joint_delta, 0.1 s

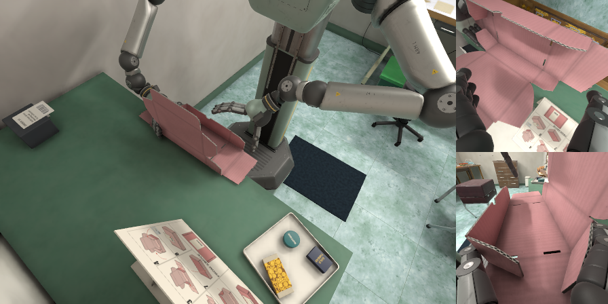R joints 35 48 -69 69 -40 51 99, 470 -154 810, 3 96 -27, 100 -2 7, 126, tips 0 -88 136, 23 85 139, 0 82 141, -23 82 141. L joints 57 60 -103 135 -5 -48 36, 424 86 910, 56 -43 -71, -7 83 -56, 126, tips 0 96 131, 23 -94 134, 0 -93 134, -23 -93 134. Torso joints 795. Base. Camera 867 364 1577, -46 -30 -84, -63 78 7

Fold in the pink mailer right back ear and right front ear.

R501499499499500500500500t500502502i500497502m500500500r500501500 L514566546467391685751500t500500500i500501500m500499499r500499499 B500500500
